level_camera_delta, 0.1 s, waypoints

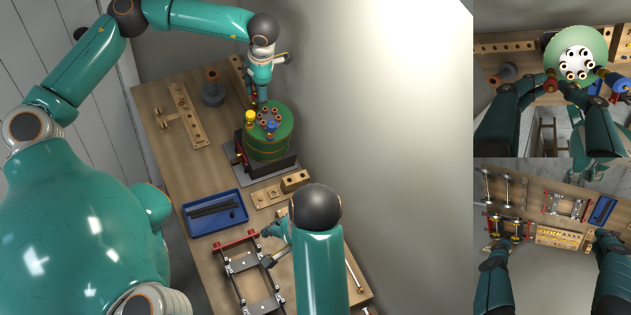R 124 872 273, 1 100 0, -61 1 80, 126, tips 0 -75 146, 12 74 147, -12 74 147. L 70 1028 755, -1 100 0, 27 0 -96, 14, tips 0 16 145, 12 -15 146, -12 -16 147. Base. Camera 1277, 2 87 48, 100 -2 0

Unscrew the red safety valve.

R500501500500500501500i500500500m500500500 L500499501501466500486t500477489i500516493m500518492
